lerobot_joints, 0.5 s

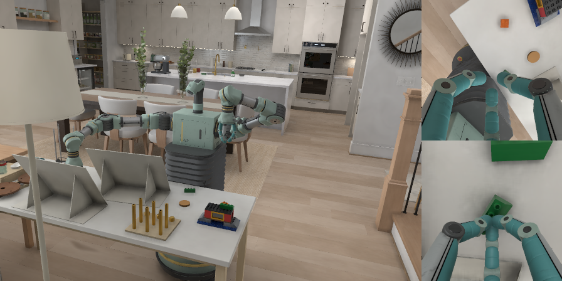R joints 93 61 -105 64 -112 95 -13, 519 -545 36, 0 0 -100, -97 24 0, 0, tips 0 -7 147, 6 4 147, -6 4 147. L joints 136 56 -95 118 -101 135 18, 328 270 344, 0 1 -100, 100 2 0, 18, tips 0 17 146, 15 -9 146, -15 -9 147. Torso joints 205. Base. Camera 1900 680 833, -91 -29 -29, -31 95 5
{"right_j1.pos": 92.6, "right_j2.pos": 61.3, "right_j3.pos": -104.6, "right_j4.pos": 63.9, "right_j5.pos": -112.0, "right_j6.pos": 94.8, "right_j7.pos": -12.7, "right_grip.pos": 0, "right_thumb_x.pos": 0.0, "right_thumb_y.pos": -7.4, "right_thumb_z.pos": 147.0, "right_index_x.pos": 6.2, "right_index_y.pos": 4.2, "right_index_z.pos": 147.0, "right_middle_x.pos": -5.6, "right_middle_y.pos": 3.9, "right_middle_z.pos": 147.1, "left_j1.pos": 136.5, "left_j2.pos": 55.7, "left_j3.pos": -95.1, "left_j4.pos": 118.2, "left_j5.pos": -101.1, "left_j6.pos": 135.2, "left_j7.pos": 17.6, "left_grip.pos": 13, "left_thumb_x.pos": 0.0, "left_thumb_y.pos": 16.8, "left_thumb_z.pos": 146.5, "left_index_x.pos": 15.1, "left_index_y.pos": -8.7, "left_index_z.pos": 146.4, "left_middle_x.pos": -15.0, "left_middle_y.pos": -8.5, "left_middle_z.pos": 146.9, "t1.pos": 205.2, "forward.pos": 0.0, "left.pos": 0.0, "turn_left.pos": 0.0}

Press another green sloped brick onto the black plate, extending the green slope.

{"right_j1.pos": 99.1, "right_j2.pos": 65.1, "right_j3.pos": -105.9, "right_j4.pos": 71.6, "right_j5.pos": -115.3, "right_j6.pos": 100.9, "right_j7.pos": -11.4, "right_grip.pos": 0, "right_thumb_x.pos": 0.0, "right_thumb_y.pos": 3.1, "right_thumb_z.pos": 142.0, "right_index_x.pos": -6.3, "right_index_y.pos": -3.9, "right_index_z.pos": 139.1, "right_middle_x.pos": 6.6, "right_middle_y.pos": -4.1, "right_middle_z.pos": 139.3, "left_j1.pos": 136.2, "left_j2.pos": 54.8, "left_j3.pos": -101.1, "left_j4.pos": 108.9, "left_j5.pos": -106.6, "left_j6.pos": 135.8, "left_j7.pos": 7.2, "left_grip.pos": 13, "left_thumb_x.pos": 0.0, "left_thumb_y.pos": 16.6, "left_thumb_z.pos": 146.3, "left_index_x.pos": 14.4, "left_index_y.pos": -8.6, "left_index_z.pos": 146.2, "left_middle_x.pos": -14.7, "left_middle_y.pos": -8.3, "left_middle_z.pos": 146.7, "t1.pos": 205.2, "forward.pos": -0.1, "left.pos": 0.2, "turn_left.pos": 0.0}
